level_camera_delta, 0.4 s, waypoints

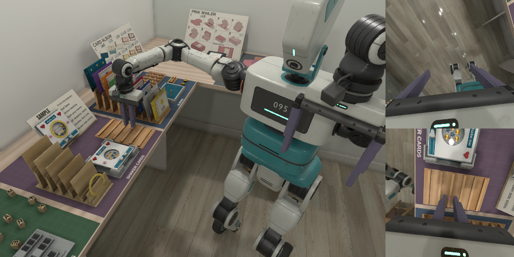R -246 701 908, 0 100 0, -95 0 31, 21. L 278 385 388, 0 100 0, -76 0 65, 128. Base. Camera 1603, 3 62 78, 100 -4 0

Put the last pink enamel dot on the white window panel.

R501516510500500500500 L500500500500500500500 B500500500
